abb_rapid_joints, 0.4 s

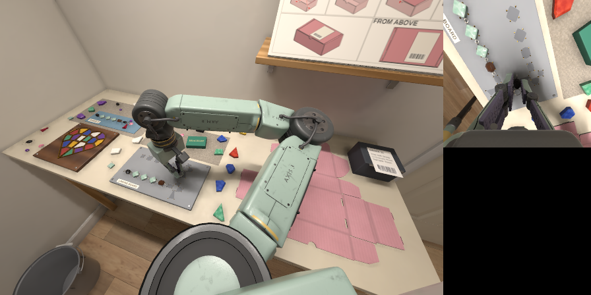R joints 53 96 -74 133 -75 97 -138, 556 80 842, 1 0 -100, 63 -78 1, 14. Torso joints 565. Base. Head -11 49. Camera 233 -15 1292, 65 -13 -75, -20 -98 0
MoveAbsJ [53.4,96.4,-74.1,132.7,-74.8,97.2,-137.6], vmax, fine, tool0;
g_MoveTo 13.6;
Set_torso [565.0];
Set_base [0.0,0.0,0.0];
Set_head [-11.3,48.5];

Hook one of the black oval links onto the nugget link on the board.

MoveAbsJ [48.3,94.4,-75.0,137.0,-76.1,97.1,-149.6], vmax, fine, tool0;
g_MoveTo 10.1;
